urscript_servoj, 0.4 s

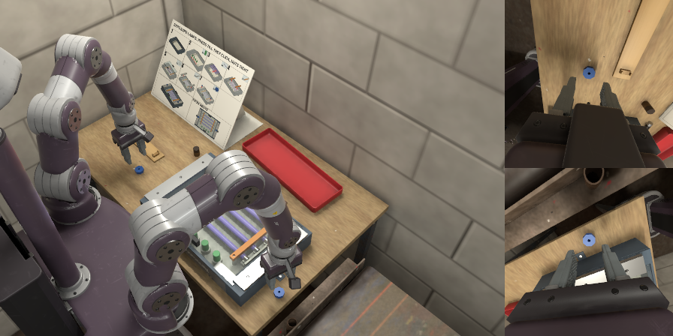R joints 14 12 47 104 1 18 -91, 353 -262 78, 0 1 -100, -97 25 0, 45. L joints 33 20 38 104 0 19 57, 331 368 77, 0 0 -100, 100 1 0, 45. Torso joints 773. Base. Camera -128 -682 1241, 45 48 -75, 73 -68 -1
servoj([0.2528, 0.2063, 0.8158, 1.8111, 0.0246, 0.3058, -1.5929]) # right
rq_move(132) # right
servoj([0.5843, 0.3435, 0.6561, 1.8175, -0.0004, 0.3289, 0.9990]) # left
rq_move(132) # left
set_torso([0.773])
set_base([0.000, 0.000, 0.0000])

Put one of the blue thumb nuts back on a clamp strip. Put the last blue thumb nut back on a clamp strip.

servoj([0.2541, 0.3638, 0.8803, 1.7160, -0.0080, 0.1797, -1.4172]) # right
servoj([0.5843, 0.4901, 0.7194, 1.7325, 0.0303, 0.1999, 0.9229]) # left
set_base([0.000, 0.000, -0.0002])
